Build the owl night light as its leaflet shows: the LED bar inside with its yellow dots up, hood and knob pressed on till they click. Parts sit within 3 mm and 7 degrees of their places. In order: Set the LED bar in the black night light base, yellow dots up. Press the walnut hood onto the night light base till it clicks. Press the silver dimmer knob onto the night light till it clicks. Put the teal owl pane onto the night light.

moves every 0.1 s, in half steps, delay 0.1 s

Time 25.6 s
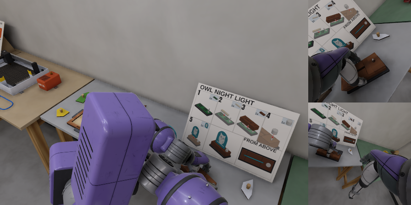C539 R523664342500600500593500536096t515488623i521606624m504606625r487607622e541618270 L540715399500600498419499442049t515486624i524422625m507422625r490457556e465672438

hold
hold
L500492500
hold
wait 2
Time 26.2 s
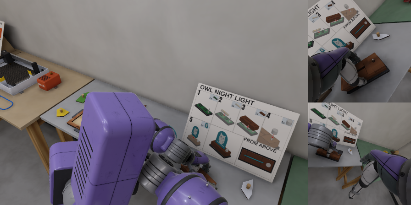C539 R523663342500600500593500536096t515488623i521606624m504606625r487607622e541618270 L540715399500600497419498442049t515486624i524422625m507422625r490457556e465672438

L500496500t502472494i499514498m499514497
L500500500t499500500i500501500m500501500
L498500499t500501500i500499500m500499500
Lt500501500i500498500m500498500
Lt500501500i500498500m500498500
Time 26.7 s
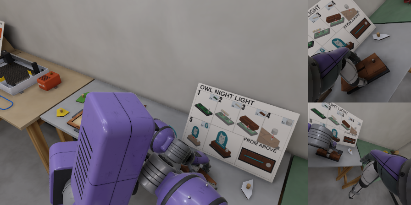C539 R522663342500600500593500536096t515488623i521606624m504606625r487607622e541618270 L540715399500600498419499442053t515489625i524420626m506420626r490457556e465672438

Lt500501500i500498500m500498500
Lt500507499i500492500m500493500r500501504
Lt500508500i500490500m500490500r500502506
Lt500505500i500493500m500493500r500503507
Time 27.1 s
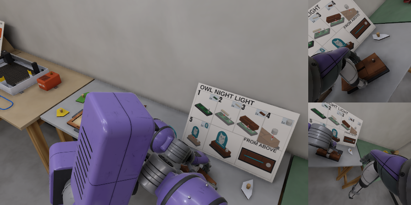C539 R522663342500600500593500536096t515488623i521606624m504606625r487607622e541618270 L540715399500600497419499442064t515493624i524414626m507415626r490458558e465672438

Lt500501500i500499499m500499499r500501505
L500498500t500498500i500503500r500500504
L500484500m500502500
L499466502i500501500
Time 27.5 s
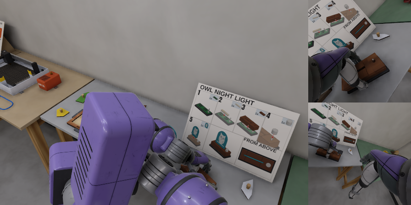C539 R522663342500600500593500536096t515488623i521606624m504606625r487607622e541618270 L540714399500600497419498442069t515495624i524412625m506412625r490460565e465672438

L495444513r500500501
L489430526500498500500t500497500i500502500m500503500e485462508
L480426548502496501500t500491500i500508500m500508500e466458514
L471428566502496501500t500488500i500512500m500512500
